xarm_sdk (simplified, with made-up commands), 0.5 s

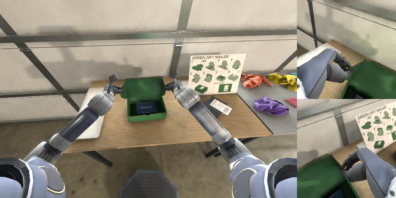R 574 -106 973, 51 55 -66, 74 -67 1, 0, tips 17 37 125, 23 54 125, 6 50 125, -10 43 56, -22 42 51. L 551 166 973, 60 -46 -66, -62 -79 -1, 0, tips 16 -39 124, 25 -53 126, 6 -52 125, -10 -43 56, -22 -42 51. Base. Head 0 49. Camera 111 0 1400, 66 0 -75, 0 -100 0
right.set_servo_cartesian([573.7, -106.4, 973.5, 179.0, -48.7, 48.9])
right.set_gripper_position(0)
right.move_thumb(16.9, 37.4, 124.6)
right.move_index(23.1, 54.1, 124.7)
right.move_middle(6.3, 50.3, 125.0)
right.move_ring(-9.9, 42.8, 55.5)
right.move_little(-22.0, 41.9, 50.7)
left.set_servo_cartesian([550.7, 166.2, 972.6, -179.1, -49.0, -38.7])
left.set_gripper_position(0)
left.move_thumb(16.0, -39.1, 124.2)
left.move_index(25.3, -52.7, 126.0)
left.move_middle(6.0, -51.6, 124.5)
left.move_ring(-10.3, -43.0, 55.6)
left.move_little(-22.0, -41.9, 50.8)
base.move(0.0, 0.0, 0.0)
head.move(0.0, 48.8)

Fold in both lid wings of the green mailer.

right.set_servo_cartesian([533.8, -77.1, 948.8, 173.7, -52.9, 46.2])
right.move_thumb(14.9, 53.4, 118.6)
right.move_index(22.1, 47.0, 122.7)
right.move_middle(5.1, 43.4, 120.9)
right.move_ring(-10.0, 43.0, 55.2)
right.move_little(-21.3, 41.1, 51.4)
left.set_servo_cartesian([514.6, 143.9, 942.4, -172.1, -53.8, -40.5])
left.move_thumb(15.7, -56.2, 117.6)
left.move_index(20.5, -39.8, 121.3)
left.move_middle(6.1, -48.8, 123.3)
left.move_ring(-10.7, -43.3, 55.2)
left.move_little(-21.4, -41.1, 51.4)
head.move(0.1, 48.8)
